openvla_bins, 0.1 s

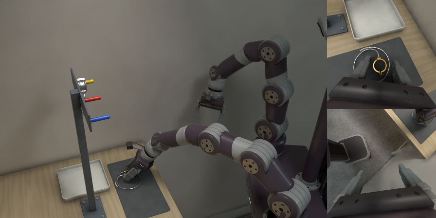R 186 57 1624, -18 92 36, -96 -24 12, 94. L -145 263 1594, -61 61 51, 14 -55 82, 62. Base. Camera 1154, 0 -82 -57

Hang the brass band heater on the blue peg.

128 128 128 128 128 128 255 128 128 128 128 128 128 60 128 128 128
